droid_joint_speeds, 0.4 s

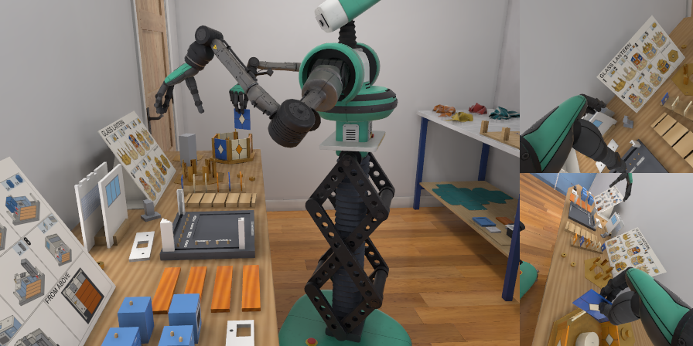R joints 86 58 -82 92 118 -66 -55, 496 -182 235, 4 6 -100, 14 99 7, 0, tips 15 38 123, 24 52 125, 5 52 125, -10 39 58, -22 42 51. L joints 5 67 32 117 67 -98 19, 401 444 337, -1 1 -100, -99 -14 1, 96, tips 15 12 123, 21 -106 124, 4 -106 125, -13 -107 122, -28 -104 102. Torso joints 372. Base. Camera -267 1487 513, 36 -88 -30, -93 -37 -2

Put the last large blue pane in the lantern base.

[0.00, -0.02, 0.00, -0.01, -0.01, 0.01, 0.01, 1.00, 0.000, 0.000, 0.000, 0.000, 0.000, 0.000, 0.000, 0.000, 0.000, 0.000, 0.000, 0.000, 0.000, 0.000, 0.000, 0.00, 0.00, -0.01, -0.03, 0.00, 0.02, -0.02, 0.00, 0.000, 0.000, 0.000, 0.000, 0.000, 0.000, 0.000, 0.000, 0.000, 0.000, 0.000, 0.000, 0.000, 0.000, 0.000, 0.000, 0.036, -0.177, -0.229]
